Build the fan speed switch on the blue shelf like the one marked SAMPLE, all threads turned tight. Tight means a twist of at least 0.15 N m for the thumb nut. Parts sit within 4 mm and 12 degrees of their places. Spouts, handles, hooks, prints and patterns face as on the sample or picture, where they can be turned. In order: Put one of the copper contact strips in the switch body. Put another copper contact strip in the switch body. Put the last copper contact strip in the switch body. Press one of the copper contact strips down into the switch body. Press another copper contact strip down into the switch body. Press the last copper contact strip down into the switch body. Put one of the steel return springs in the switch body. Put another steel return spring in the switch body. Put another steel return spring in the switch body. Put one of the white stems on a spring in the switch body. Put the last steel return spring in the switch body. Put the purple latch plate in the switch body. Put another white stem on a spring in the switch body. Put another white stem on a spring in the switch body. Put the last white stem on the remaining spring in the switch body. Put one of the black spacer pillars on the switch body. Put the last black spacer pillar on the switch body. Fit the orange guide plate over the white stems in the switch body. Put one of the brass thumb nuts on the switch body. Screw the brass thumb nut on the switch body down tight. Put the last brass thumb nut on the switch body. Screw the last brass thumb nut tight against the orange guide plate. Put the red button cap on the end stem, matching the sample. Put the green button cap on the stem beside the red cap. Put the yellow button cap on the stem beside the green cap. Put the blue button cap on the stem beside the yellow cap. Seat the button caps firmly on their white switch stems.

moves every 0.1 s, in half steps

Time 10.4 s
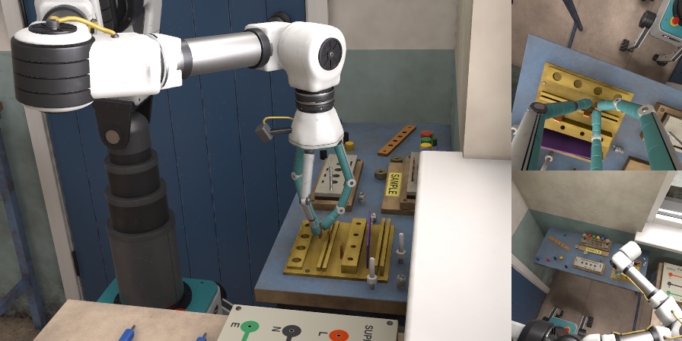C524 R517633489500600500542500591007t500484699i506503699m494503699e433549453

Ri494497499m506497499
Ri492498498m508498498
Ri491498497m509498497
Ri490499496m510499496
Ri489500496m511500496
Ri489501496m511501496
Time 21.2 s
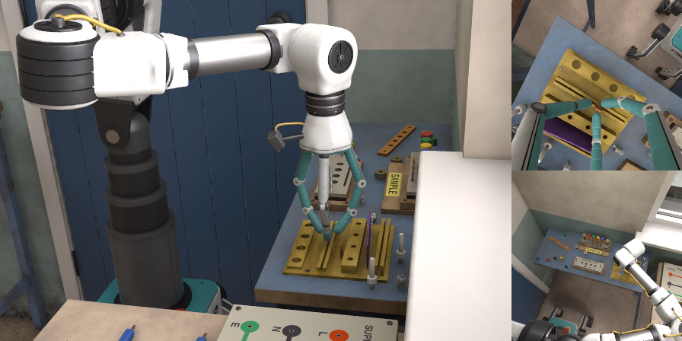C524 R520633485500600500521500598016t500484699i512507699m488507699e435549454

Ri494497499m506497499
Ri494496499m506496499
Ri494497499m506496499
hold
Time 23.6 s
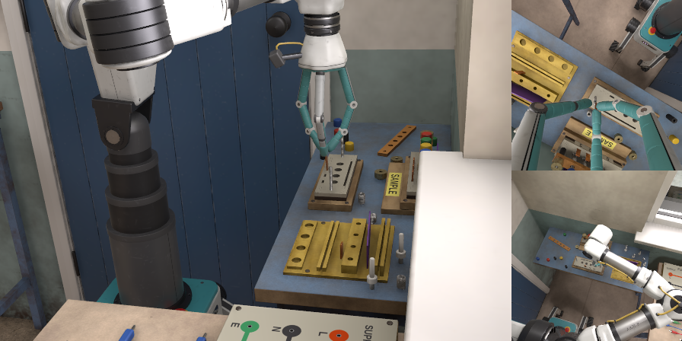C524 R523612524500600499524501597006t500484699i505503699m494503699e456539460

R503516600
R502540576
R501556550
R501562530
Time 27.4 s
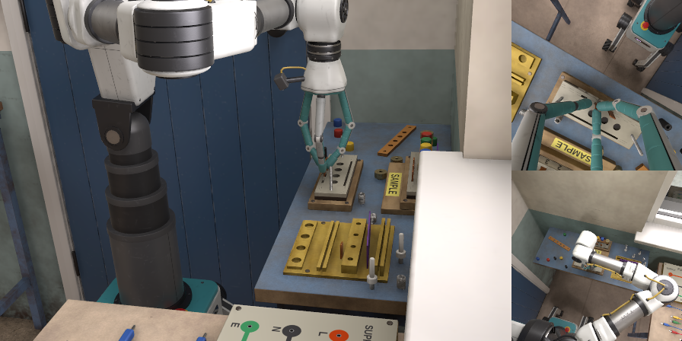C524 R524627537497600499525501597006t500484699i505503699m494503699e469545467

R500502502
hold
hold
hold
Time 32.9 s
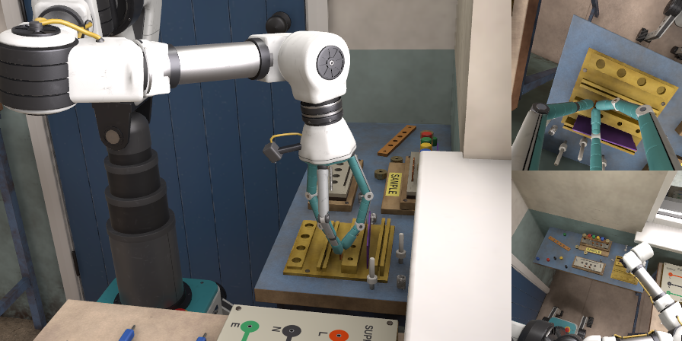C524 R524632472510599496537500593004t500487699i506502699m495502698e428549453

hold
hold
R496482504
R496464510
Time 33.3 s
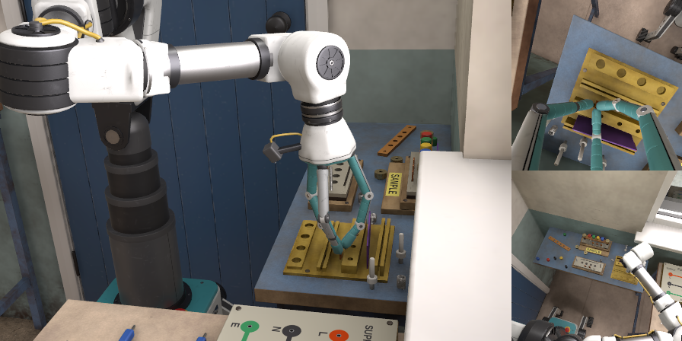C524 R524632472510599496537500593004t500487699i505503699m495503698e428549453

R493440524
R493426546500498500500
R494430578500496500500e516478502
R495442606500494502500e530480503
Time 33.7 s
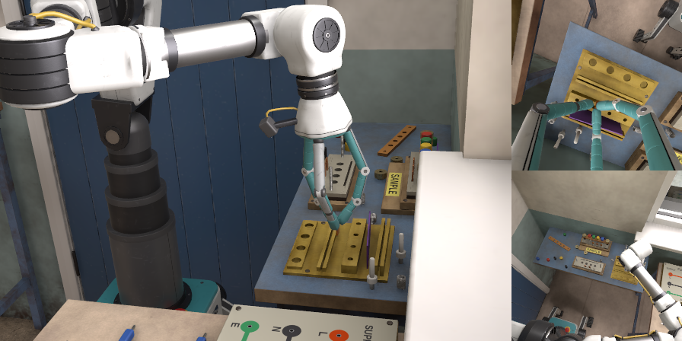C524 R523622478510599496536500593004t500487699i505503699m495503698e428547453

R497456628500492502500e544480505
R496466638500492502500e558482510
R496470642500492500500e566484514
R496470644500492500500e574482518
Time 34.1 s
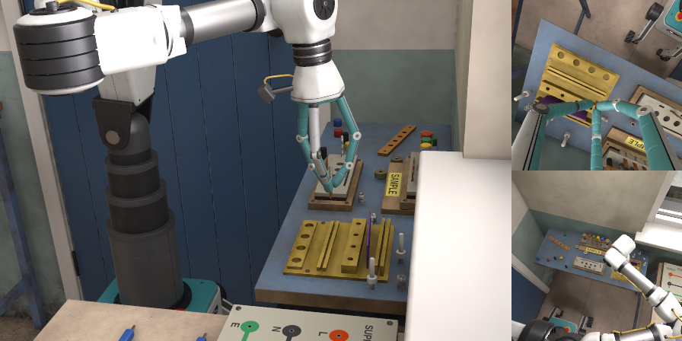C524 R522616498510599496532501595004t500487699i505503699m495503698e437544454

R496472644502490500500e576482520
R498478640502490500500e579482524
R497500626e579492528
R497520606500494500500e569502526
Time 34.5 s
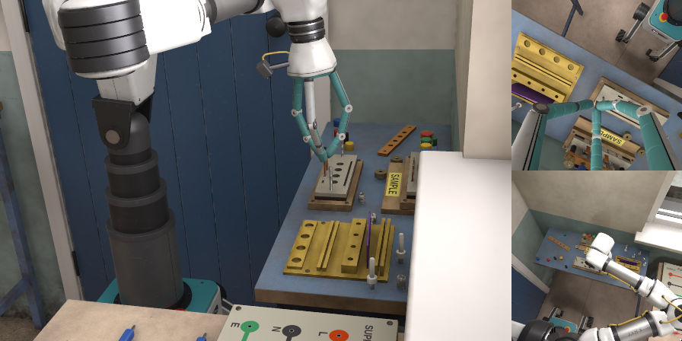C524 R522613520510599497528501596004t500487699i505503699m495503698e451541458

R498544576
R497556550502496500500
R497556526
R498548512
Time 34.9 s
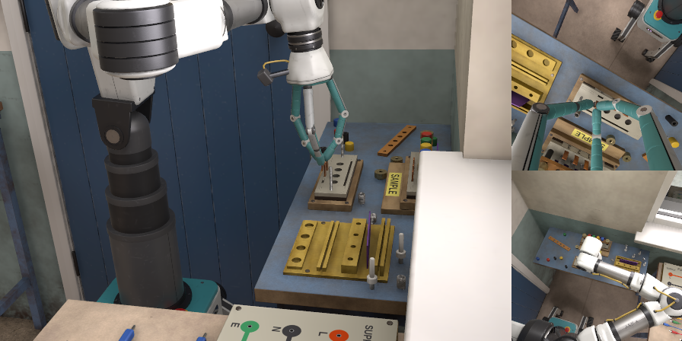C524 R522621530510599497526500597004t500487699i505503699m495503698e458544461

R498532506
R498516504500500500500
hold
hold
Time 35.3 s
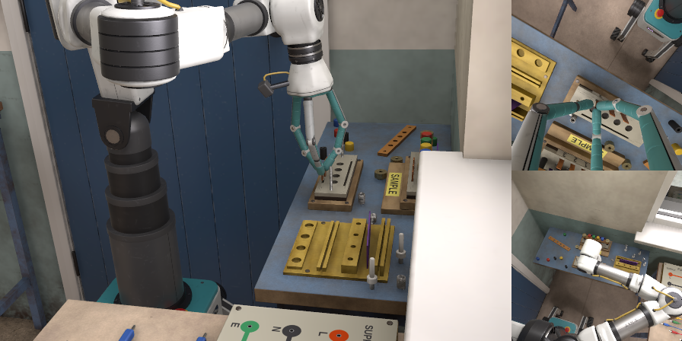C524 R522625531510599497526500597004t500487699i505503699m495503698e459546461

hold
R498500502496500494500
R496500504494502490500
R494502504
R496502504496500494500
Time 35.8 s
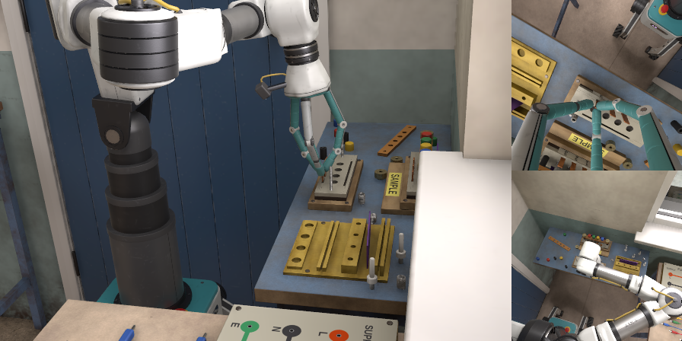C524 R522626531514599495526501597004t500487699i505503699m495503698e458547461

hold
R498502502
hold
R498500502
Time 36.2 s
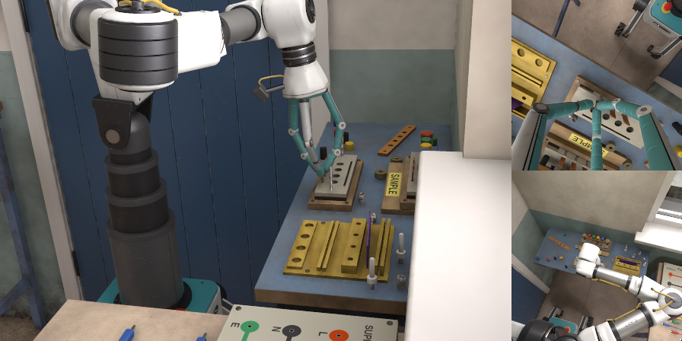C524 R522626531515599494526502597004t500487699i505503699m495503698e458547461

hold
R500498502
R500498504
hold
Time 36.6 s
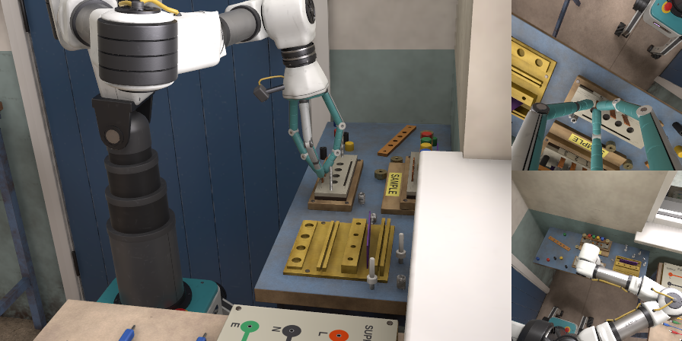C524 R522626531515599494526502597004t500487699i505503699m495503698e458547461

R500498506
R498498504
hold
R496498502
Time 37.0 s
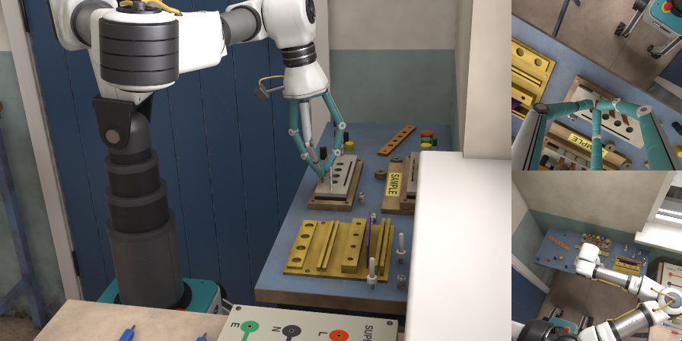C524 R522627531515599494526502597004t500487699i505503699m495503698e458547461

R496498500
R498498498
R500498500
R502498502
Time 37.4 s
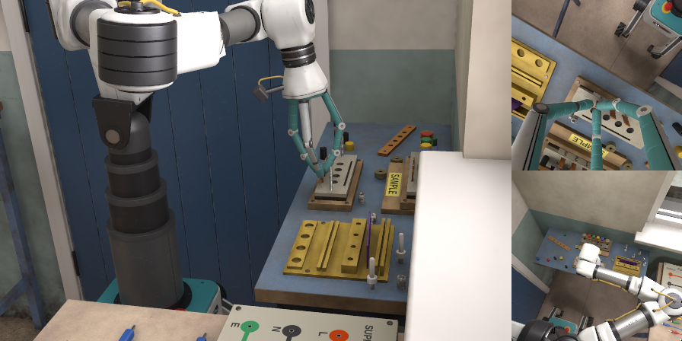C524 R522627530515599494526502597004t500487699i505503699m495503698e458547461

R502498504
R502498506
R498498506
R496498506
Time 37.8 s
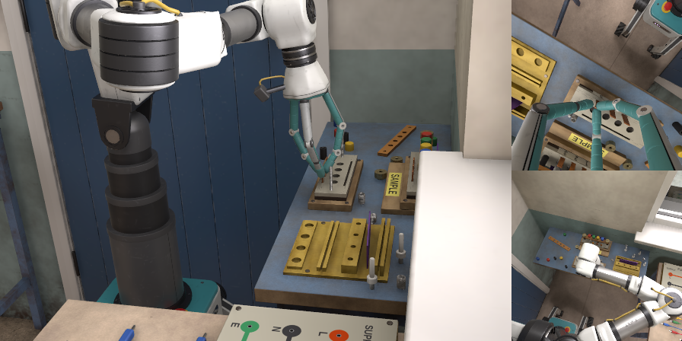C524 R522627531515599494526502597004t500487699i505503699m495503698e459547461

R494498504
R496498500
hold
R500500500
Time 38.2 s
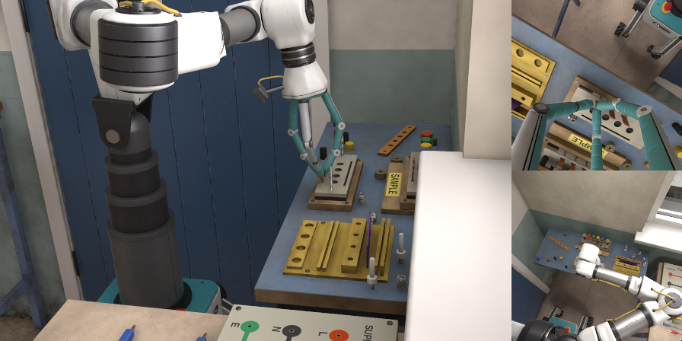C524 R522627531515599494526502597004t500487699i505503699m495503698e458547461

R500502502
hold
R500502502
hold
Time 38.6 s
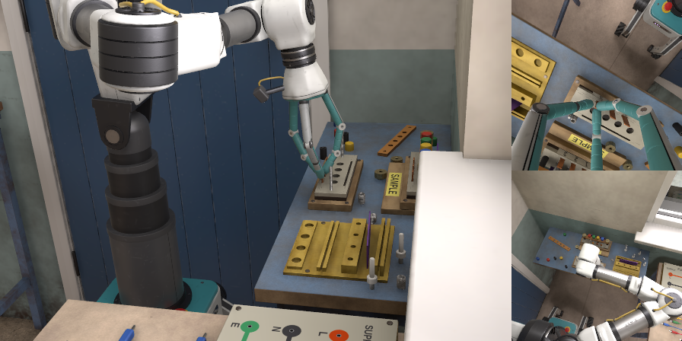C524 R522627531515599494526502597004t500487699i505503699m495503698e458548461

hold
Ri503502499m497502499
hold
Ri503502499m497502499
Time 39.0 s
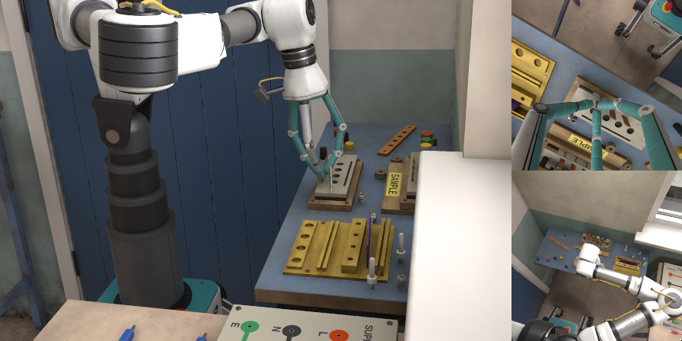C524 R522627531515599494526502597007t500487699i507504698m493504697e458548461

Ri505503500m495503500
Ri504502501m496502501
Ri503501502m498501502
hold
hold
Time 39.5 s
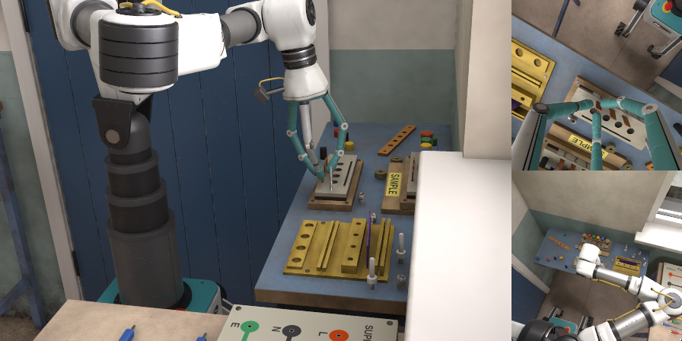C524 R522627531515599494526502597014t500487699i512507699m488507699e458548461

Ri499500500
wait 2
R498482504
R498468504
R498450504e494474498
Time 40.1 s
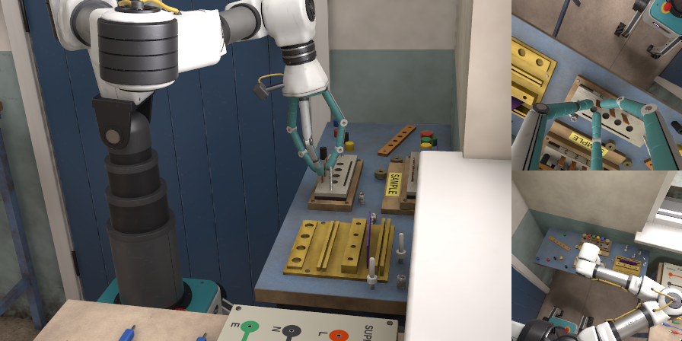C524 R522625531515599494526502597014t500487699i511507699m489506699e458547461

R500444504498500502500e500464502
R504452506488502510500
R508468508477502519500
R512484512469504525500
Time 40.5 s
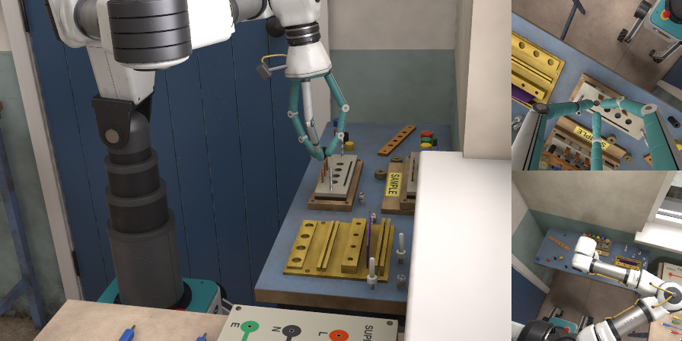C524 R522618531509599488526510596014t500487699i511507699m489506699e463541463

R514494514465504529500
R514496514465504527500
R512496514467502525500
R506496510478502517500
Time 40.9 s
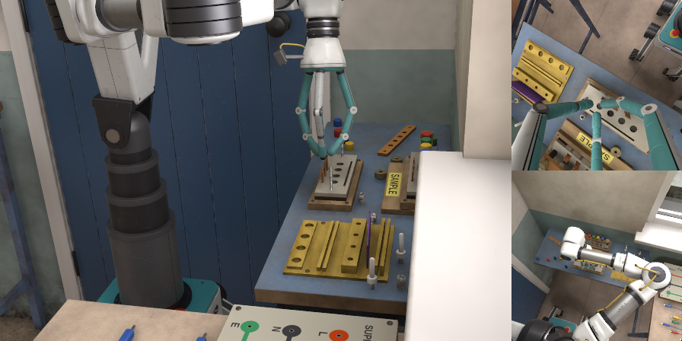C524 R524618531494595470525531592014t500487699i511507699m489506699e479537475

hold
hold
R498498500
hold
hold
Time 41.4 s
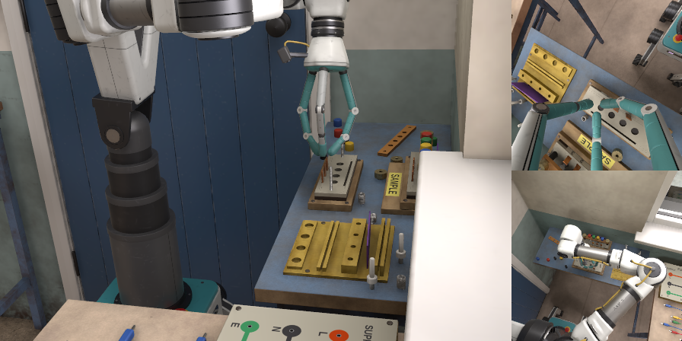C524 R524617531491594467524534591014t500487699i511507699m489506699e483536478

hold
hold
hold
R498500502
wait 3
Rt500501500m500500501
Rt500507502i497500503m502498503
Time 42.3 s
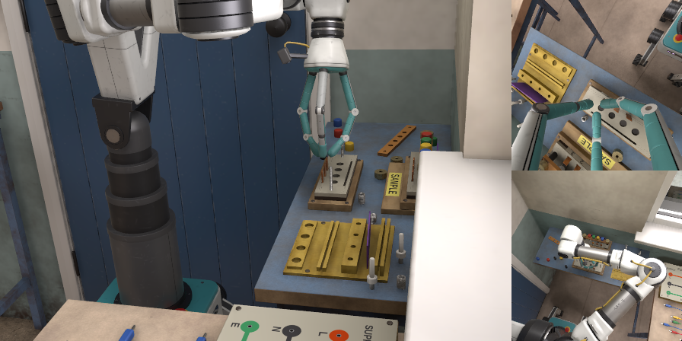C524 R524618531491594467524534591014t500487699i511507699m489507699e483537478

Rt500541499i493499507m505496507
Rt500570487i488499511m509494511
Rt500579472i492502510m505497510
Ri489498504m508495504
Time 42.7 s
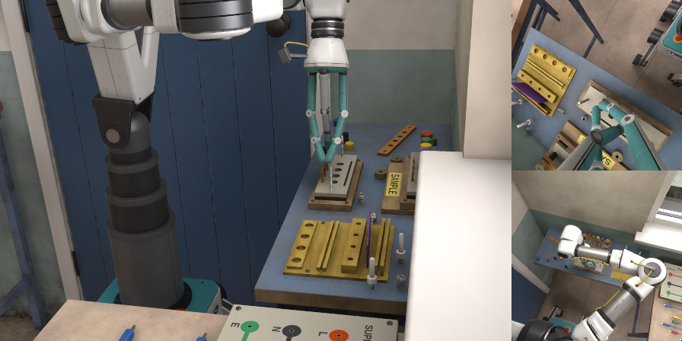C524 R524618531491594467524534591042t500566683i504509712m493503712e483537478

Rt500523485i494498501m505497500
Rt500501499i497498499m501499500
Rt500488509i495495495m501501498
Rt500465520i502497479m498504482
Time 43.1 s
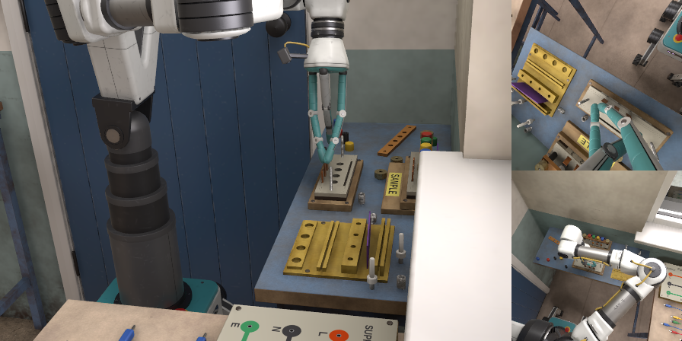C524 R524618531491594467524534591041t500569681i499507710m496498711e483537478

Rt500442523i504496454m495507454
Rt500439516i513501445m494508442
Rt500460506i513501458m489511459
Rt500473506
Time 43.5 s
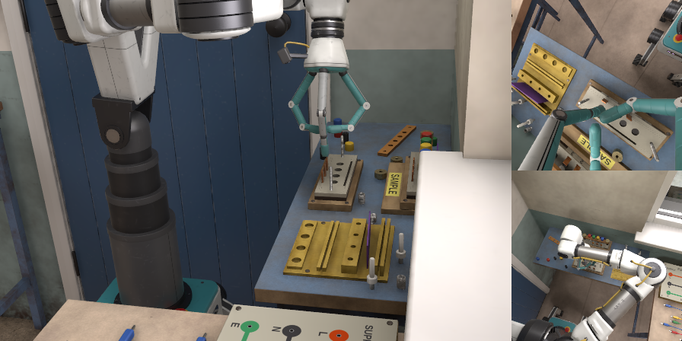C524 R524618531491594467524534591007t500506700i511507653m490505652e483537478

Rt500490501i506503495m495505495
Ri502501495m497502495
Rt500497500
hold
hold
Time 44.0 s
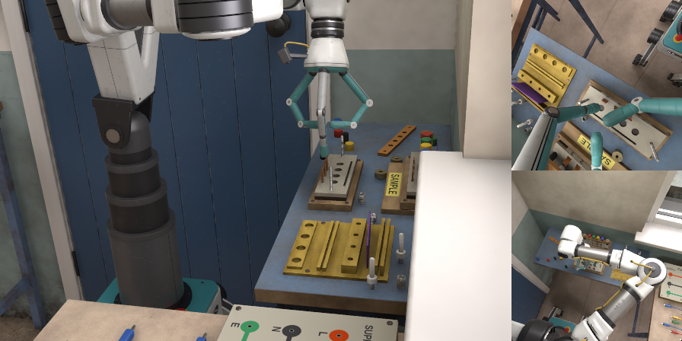C524 R524618531491594467524534591008t500500700i513508646m486508646e483537478

hold
R496510504
R492524506
R490534508
R492536508
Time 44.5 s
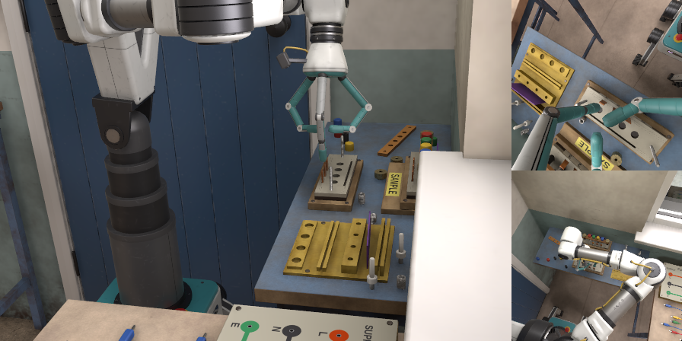C524 R523621532491594467524534591008t500500700i513508646m486508646e483538478

R494526506500498500500
R496518504
R498510502
R498508502
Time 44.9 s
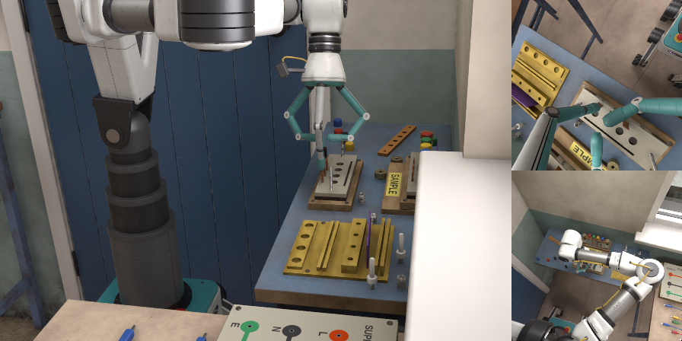C524 R522625532491594467524534591008t500500700i513508646m486508646e483541478

R500506502
R500508502
R500510502
R498510502
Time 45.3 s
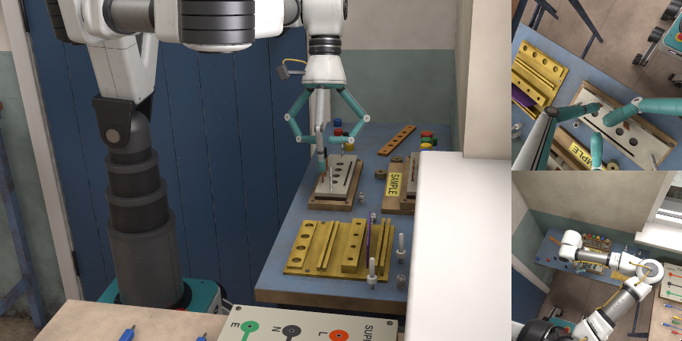C524 R523626532492594467524534591009t500499700i513508646m486508646e483541478

R498510502t500502499
R498512502
R498514502
R498516502
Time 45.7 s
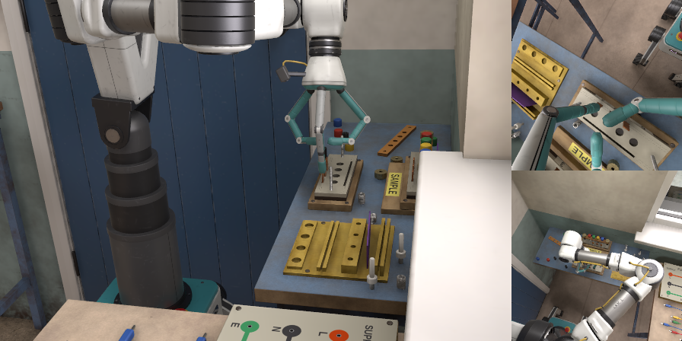C524 R523626532492594467524534591009t500499699i513508646m486508646e484542478

hold
R496516500
Rt500503501
hold
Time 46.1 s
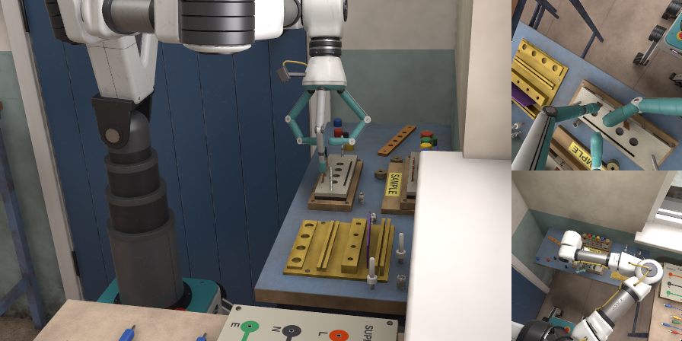C524 R523626532492594466524535591009t500499699i513508646m486508646e484542478

hold
R494504500e496498496
R494490502t500503500e496486498
R496476502t500503500e494482496
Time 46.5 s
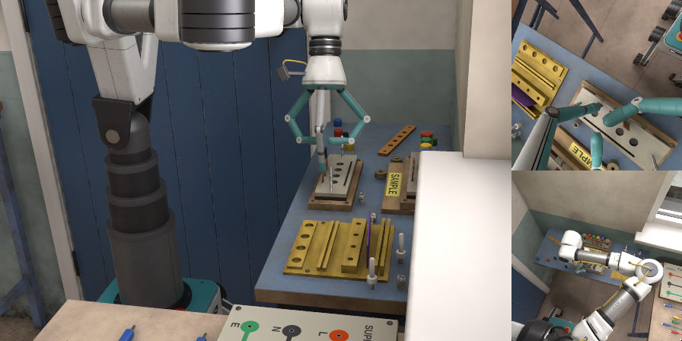C524 R523626532492594467524535591009t500501700i513508646m486508646e484541478

R498462506
R506462516t500499500
R511472528t500498500
R515486536
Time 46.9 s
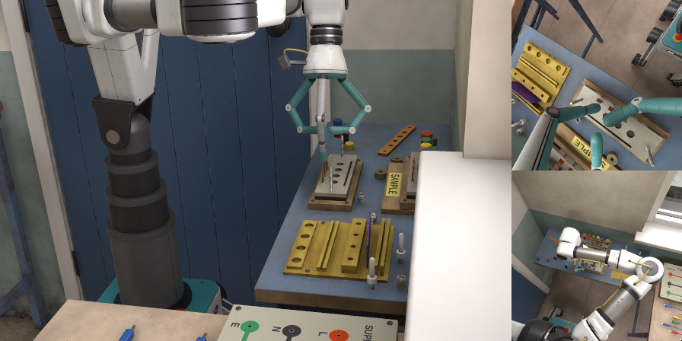C524 R523621533492594467524534591009t500501700i513508646m486508646e484538479

R515494536
R509498526
R506498516
hold
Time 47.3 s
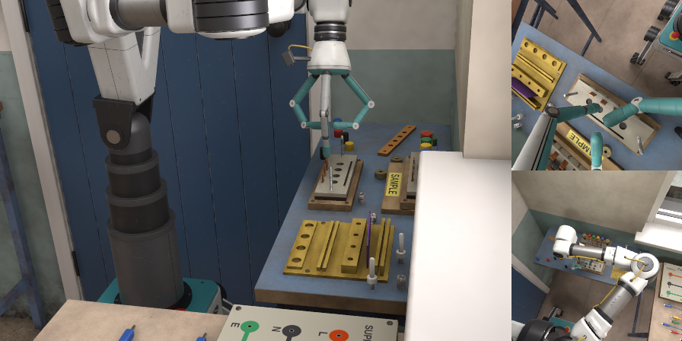C524 R525621538491594467524534591009t500500700i513508646m486508646e488538483

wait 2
R494504506
R492512508
R490516508
R492518506
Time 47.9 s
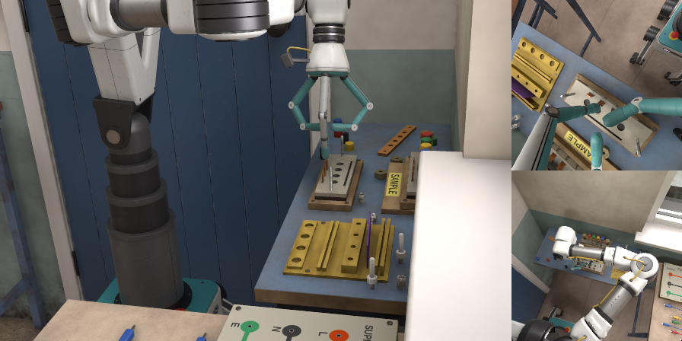C524 R525622539492594467524534591009t500500700i513508646m486508646e488539483

R494514504
R496510504
R498508504
R500508502
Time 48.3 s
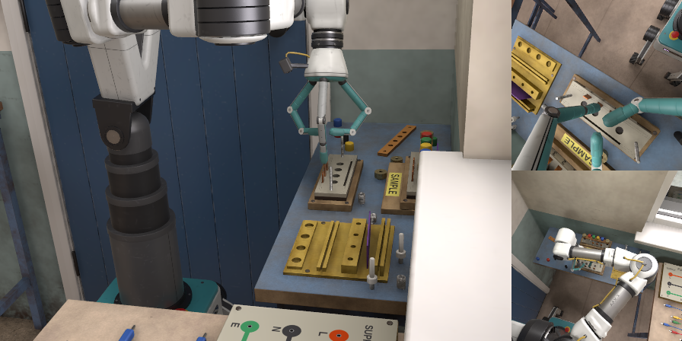C524 R524625539491594467524534591009t500500700i513508646m486508646e489540483

R500508502
R498510502
R498510502
R498510502
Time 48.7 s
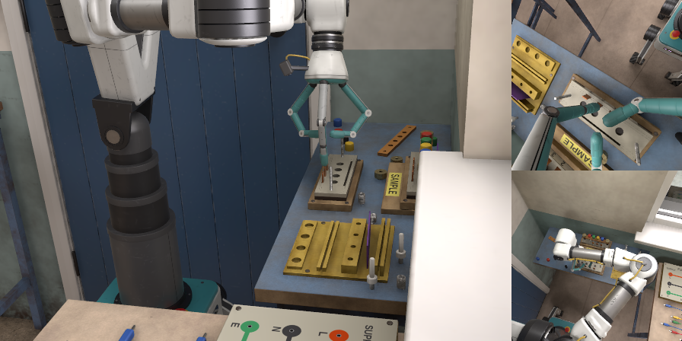C524 R524626539492594467524534591009t500499700i513508646m486508646e489541483

R498512502
R498512502
R498514502
R498516500t500502500
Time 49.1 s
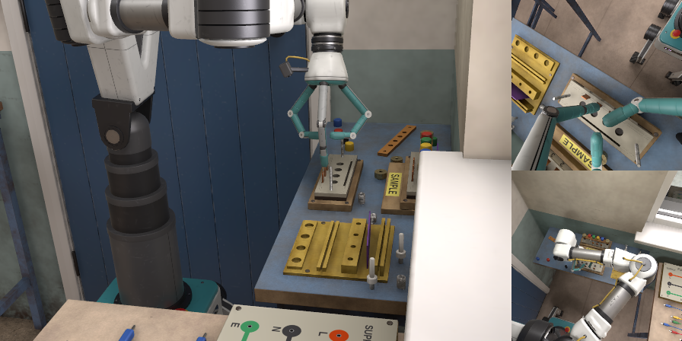C524 R524626539492594466524534591009t500499700i513508646m486508646e489541483

hold
hold
hold
hold
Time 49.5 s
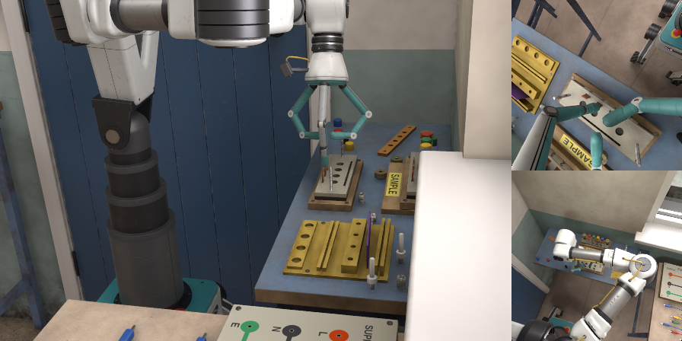C524 R525626539492594466524535591009t500499699i513508646m486508646e489542483

R496504500t500503500
R496490502
R496474502
R498462506
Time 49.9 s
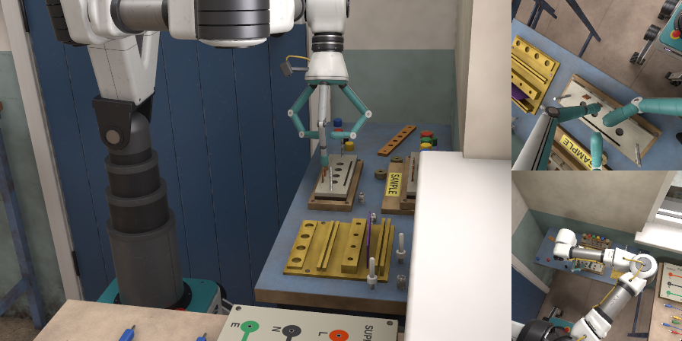C524 R524626539492594467524534591009t500501700i513508646m486508646e489541483

R506462516t500499500
R511474528e515482520
R515486536t500498500
R515492536
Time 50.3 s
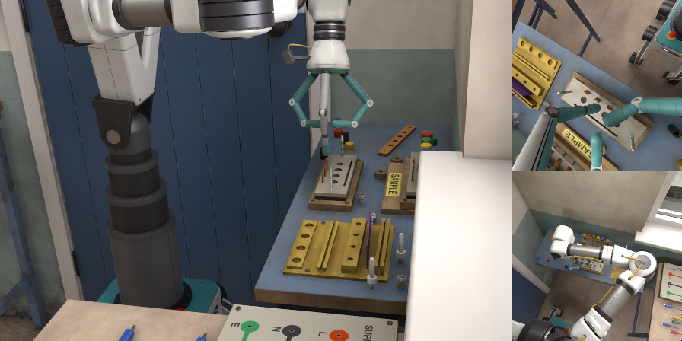C524 R526621542491594467524534591009t500501699i513508646m486508646e490538486

R509496526
hold
hold
R500498504
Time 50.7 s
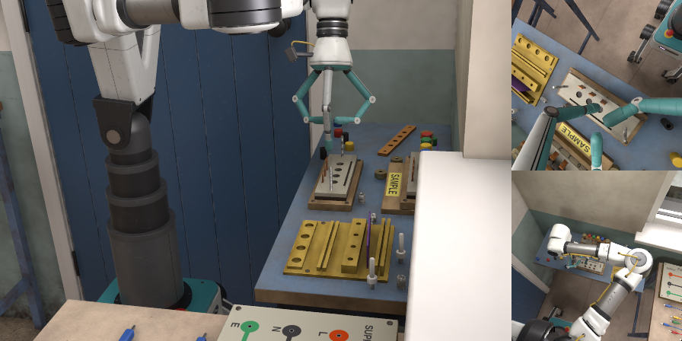C524 R527621545491594467524534591008t500500699i513508646m486508646e493538488

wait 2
R494504506
R490510508
R490516508
R492518506
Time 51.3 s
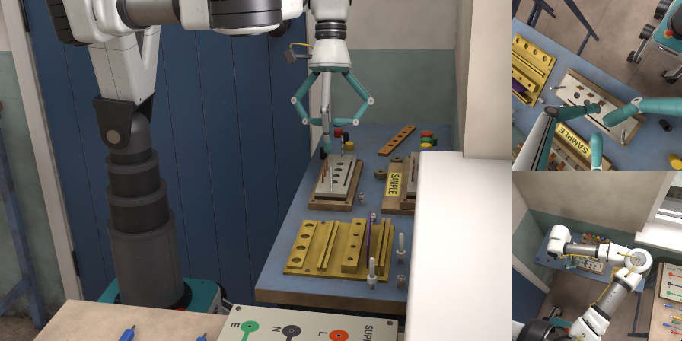C524 R527622545491594467524534591008t500500699i513508646m486508646e493539488

R496516504
R496512504
R498508504
R498508502
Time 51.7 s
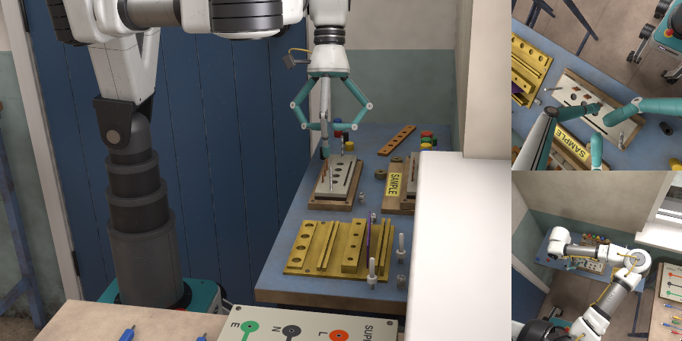C524 R526624546492594467524534591008t500500699i513508646m486508646e493540488

R498508502
R498508502
R498510502
R498512502t500501500
